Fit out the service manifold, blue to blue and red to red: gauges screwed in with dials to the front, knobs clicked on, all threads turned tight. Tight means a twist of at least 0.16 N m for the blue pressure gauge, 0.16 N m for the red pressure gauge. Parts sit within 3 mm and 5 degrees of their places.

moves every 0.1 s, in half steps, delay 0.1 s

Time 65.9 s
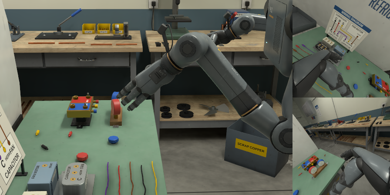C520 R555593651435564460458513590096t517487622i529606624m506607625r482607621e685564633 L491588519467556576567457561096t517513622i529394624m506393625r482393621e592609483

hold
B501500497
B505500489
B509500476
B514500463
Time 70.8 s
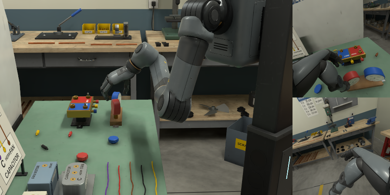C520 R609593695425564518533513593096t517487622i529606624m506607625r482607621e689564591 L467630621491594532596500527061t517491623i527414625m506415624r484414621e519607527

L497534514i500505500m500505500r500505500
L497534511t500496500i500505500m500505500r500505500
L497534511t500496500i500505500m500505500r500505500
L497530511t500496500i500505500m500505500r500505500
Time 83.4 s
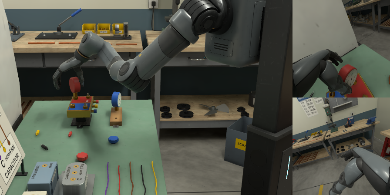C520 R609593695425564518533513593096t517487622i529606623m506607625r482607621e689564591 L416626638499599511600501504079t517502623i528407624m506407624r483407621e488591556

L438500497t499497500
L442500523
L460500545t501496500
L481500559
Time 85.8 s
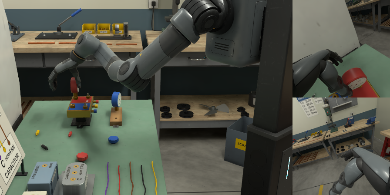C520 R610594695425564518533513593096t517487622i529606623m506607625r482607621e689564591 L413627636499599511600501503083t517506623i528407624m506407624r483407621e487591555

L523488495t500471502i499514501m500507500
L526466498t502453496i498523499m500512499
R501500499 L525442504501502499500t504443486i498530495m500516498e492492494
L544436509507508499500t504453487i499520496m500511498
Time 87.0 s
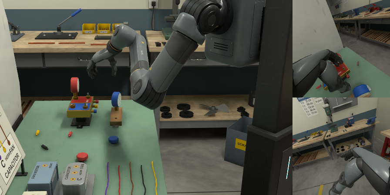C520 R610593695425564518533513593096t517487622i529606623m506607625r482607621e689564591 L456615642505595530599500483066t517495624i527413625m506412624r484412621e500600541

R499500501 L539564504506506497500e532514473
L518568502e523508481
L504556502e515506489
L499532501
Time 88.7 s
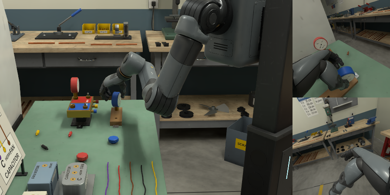C520 R609594695425564518533513593096t517487622i529606623m506607625r482607621e689564591 L465642647507594534598500479047t517486624i526423625m506422624r485422621e510606539

L500514506t500496500i500505500m500505500r500505500
L500508503t500496500i500505500m500505500r500505500
Lt500496500i500505500m500505500r500505500
Lt500496500i500505500m500505500r500505500
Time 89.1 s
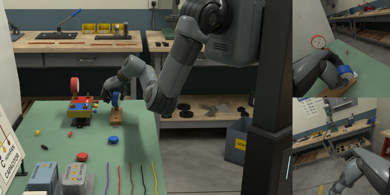C520 R609594695425564518533513593096t517487622i529606623m506607625r482607621e689564591 L465645649507594534598500479035t517481624i526430625m506429624r485429621e511606540

Lt500495500i500505500m500505500r500505500
Lt500495500i500505500m500505500r500505500
Lt500495500i500505500m500505500r500505500
Lt500500499i499505500m500505500r500505500
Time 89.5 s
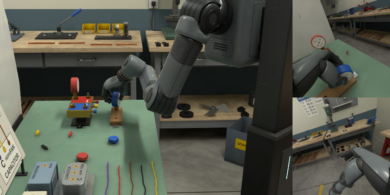C520 R609594695425564518533513593096t517487622i529606623m506607625r482607621e689564591 L465645649507594534598500479026t517477624i525435625m506435625r486435621e511606540

Lt500498500i500501500m500500499r501506500
Lt502477494i499511496m500504498r500504500
Lt505457483i498521491m500509496r500505498
Lt507447471i498529486m500514494r501508497
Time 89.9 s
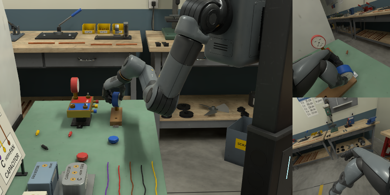C520 R609594695425564518533513593096t517487622i529606623m506607625r482607621e689564591 L465645649507594534598500479023t517476624i525437625m506436624r486438622e511606540

L500496500m500515494
L500490500t507449471i497531485m500516493e493496498
L500484500e493496498
L500480500m500517493e494498500
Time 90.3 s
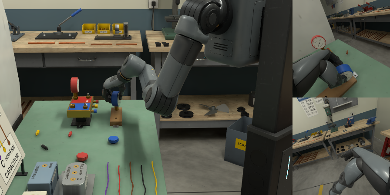C520 R609593695425564518533513593096t517487622i529606623m506607625r482607621e689564591 L465644648507594534598500479021t517474623i525436625m506437624r486437621e510606539

L501474501e496498501
L500468500e494498503
L499454499e491496502
L495440494500498500500e486494502
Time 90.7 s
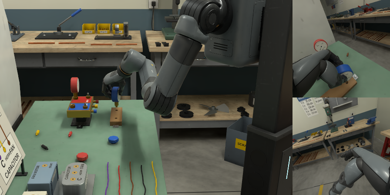C520 R609594695425564518533513593096t517487622i529606623m506607625r482607621e689564591 L465638648507594534598500479021t516474623i525436625m506437624r486437621e509605540

L473434479500496500500
L449440462500494500500
L430456450500492500500
L419472444500490500500
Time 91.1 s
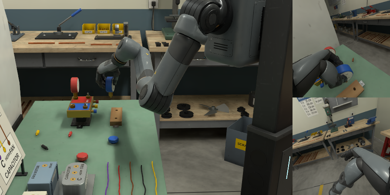C520 R609594695425564518533513593096t517487622i529606623m506607625r482607621e689564591 L457625643506594534598500482021t516474623i525436625m506437624r486437621e505603538

L415480440500488500500
L415482440500488500500e480482472
L416482441500488500500e477480475
L419480441500488500500e480480478
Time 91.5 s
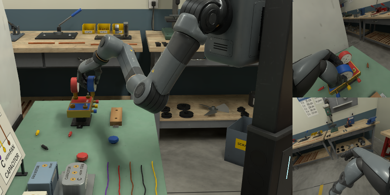C520 R609594695425564518533513593096t517487622i529606623m506607625r482607621e689564591 L438621630504594535600500491021t516474623i525436625m506437624r486437621e501600533

L429484449499490501500
L438490456499492501500
L457502469500494500500
L473510479
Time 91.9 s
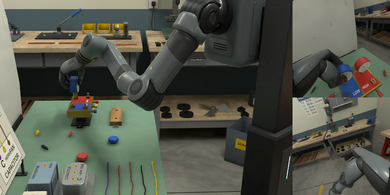C520 R609593695425564518533513593096t517487622i529606623m506607625r482607621e689564591 L423619619501594534600499498021t516474623i525436625m506437624r486437621e497596529

L489510491501498501500
hold
hold
hold
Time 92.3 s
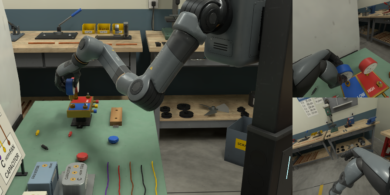C520 R609594695425564518533513593096t517487622i529606624m506607625r482607621e689564591 L421620617500594535600500499021t516474623i525436625m506437624r486437621e498596528

hold
L501508501497502503500
L503518503496502504500t509449472m500517492r501510496
L503518503497502503500
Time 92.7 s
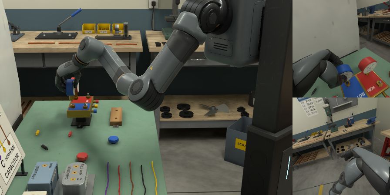C520 R609594695425564518533513593096t517487622i529606624m506607625r482607621e689564591 L421621618500594534600501498021t516474623i525436625m506437624r486437621e498596528

L501512501
L501508499
L501508499
L500508500
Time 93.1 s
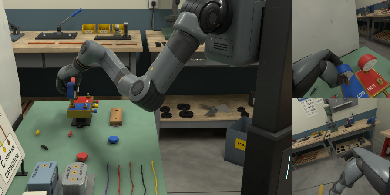C520 R609594695425564518533513593096t517487622i529606623m506607625r482607621e689564591 L422624618499594533600502497021t518474623i525436625m506437624r486438621e499597528

L500508500
L500506500
L499504499
hold
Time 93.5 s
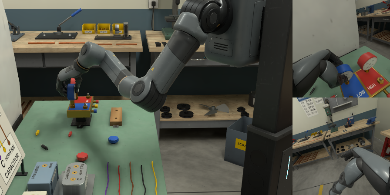C520 R609593695425564518533513593096t517487622i529606623m506607625r482607621e689564591 L422626618499594533600502497021t518474624i525437625m506437624r486439621e499597528

hold
L497504500500508500500t505454477i498527488m500514494r500507497
L497502500500518500500t504459482i498524490m500512495r500506498
L499502501499524501500t503463485i498521492m500511496r500505498
L497500503499526501500t503466487i498520493m500510496
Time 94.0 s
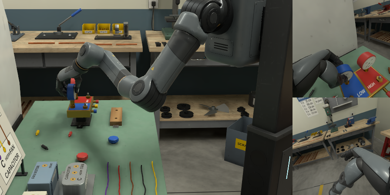C520 R609594695425564518533513593096t517487622i529606623m506607625r482607621e689564591 L422626618501594533600502491022t518475624i525436625m506437624r486439621e499596527

L499498501500518500500t502468488i498519493m500509496r500504498
L499494501500510500500t502469489i499518493
L499492501t502470490i499518494
L499490501t502471490i499517494m500508496r500503499
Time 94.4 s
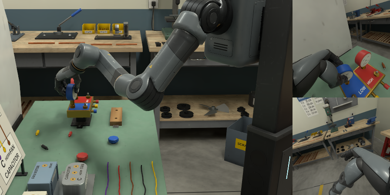C520 R609594695425564518533513593096t517487622i529606623m506607625r482607621e689564591 L422626618506594532597502477022t518475624i525436625m506437624r486438621e497594524

L500490500m500508497
Lt502471491i499516495
hold
Lt502472491
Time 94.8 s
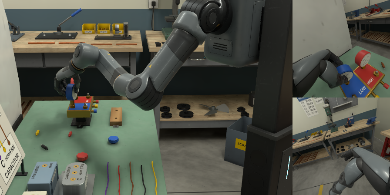C520 R609593695425564518533513593096t517487622i529606623m506607625r482607621e689564591 L422626618506595532597502477023t517476624i525437625m506437624r486438621e497594524

L500492500t501478494i499512496m500506498r500502499
L499496499500500500500t501492499i500504499m500502499r500501500
L499498499t501500500i500499500m500499500r500499500e493494495
L499500496t500501500i500498500m500498500
L500500492t500501499i500497500m500497500r500498500
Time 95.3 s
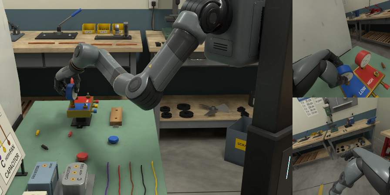C520 R609594695425564518533513593096t517487622i529606624m506607625r482607621e689564591 L421625618506594532597502477025t517478624i525437625m506437624r486438621e496593524

L502500485t500501499i500497500m500497500r500497500
L504500478t500503499i501493500m500494500r499493500
L503498473t500507500i501489500m500490500r499488500
L495498474t500511500i501486499m500485500r499484500
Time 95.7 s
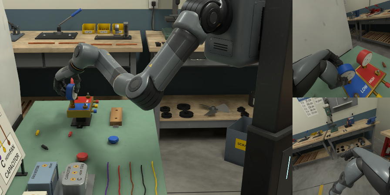C520 R609594695425564518533513593096t517487622i529606623m506607625r482607621e689564591 L422625615506594532597502477031t517480624i525432625m506433624r486435621e497593521

L477498481497498500500t500514500i502484499m500483500r498482500
L456502491496496498500t500516500i502483500m500482500r498482500
L440502506494494500500t500511500i501488500m500487500r499487500
L437502520494492500500
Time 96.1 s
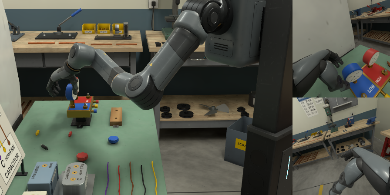C520 R609593695425564518533513593096t517487622i529606623m506607625r482607621e689564591 L417625611506595531598501478064t517494624i527414625m506414625r484414621e495591521

L450502540494492500500
R500500500 L471502557493492501500t501497500
L499502564494492503500t503497501
L524502559494492503500t505498501
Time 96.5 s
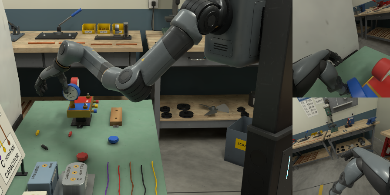C520 R609593694425564518533513594096t517487622i529606624m506607625r482607621e689564591 L405625617504596526599500484077t513500623i528407625m506407625r483407621e488589533

L549504545494490500500t506502500
L564504522494490500500t505508499
L563502488493490501500t502508499
L548500458493492501500t500506499e519508461
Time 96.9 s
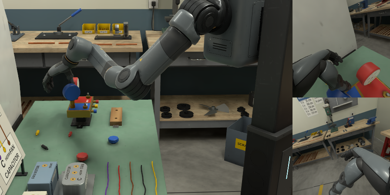C520 R609594695426564518533513593096t517487622i529606623m506607625r482607621e689564591 L413625627503597522599500490072t519496624i528407625m506407625r483407621e489592539

L520502439493492501500t498504499
R496498498 L493504433493492498500t497503499
R496500501 L468502442493492498500t497501500
L452500460493492501500t497500500
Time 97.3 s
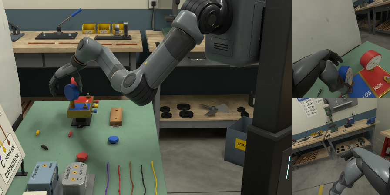C520 R609593695425564518533513593096t517487622i529606623m506607625r482607621e689564591 L417626613501599517600500497079t519502623i528407625m506407625r483407621e492592530

L443500485493492501500t497498500
R501500499 L440500509494494500500
L450502535494494500500t499496501
L470502553t500496501
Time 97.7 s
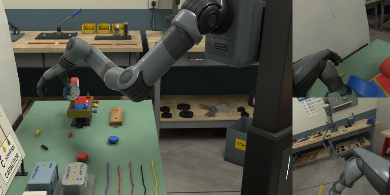C520 R609593695425564518533513593096t517487622i529606624m506607625r482607621e689564591 L407626610500599512600500502079t516503623i528407625m506407625r483407621e488590534

L496502561499498501500t501496501
L523502560t502497501
L546500544
L560500521t503501500e514514492
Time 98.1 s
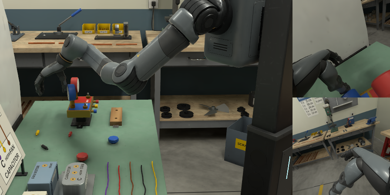C520 R609594695425564518533513593096t517487622i529606623m506607625r482607621e689564591 L404626622499599511600500504074t515497624i528407625m506407625r483407621e485589546

L560502491
L554502467t501503499
L533502448t499504499
L508500438
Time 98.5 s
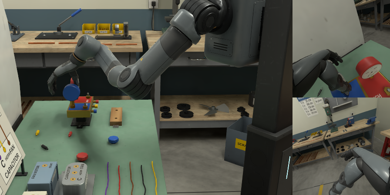C520 R609594695425564518533513593096t517487622i529606623m506607625r482607621e689564590 L417626622499599511600501504074t519497624i528407625m506407625r483407621e489593541

L480500443
L458500454t498500500
R499500501 L441502478t498499500
L438500503t498498500
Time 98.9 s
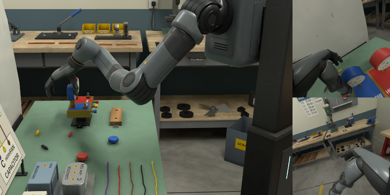C520 R609593695425564518533513593096t517487622i529606623m506607625r482607621e689564591 L414626610499599511600500504079t518502623i528407625m506407625r483407621e491592532

L448500529t499497500
L464500549e472484553
L490500560t501497501
L514498560t502497501
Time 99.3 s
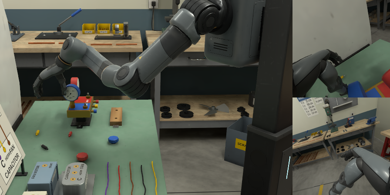C520 R609593695425564518533513593096t517487622i529606623m506607625r482607621e689564591 L403627615500599511600500504077t515501623i528407625m506407625r483407621e486589540

L541500547
L554500529t503500500
L556500505t502502500
L547498486t501503500
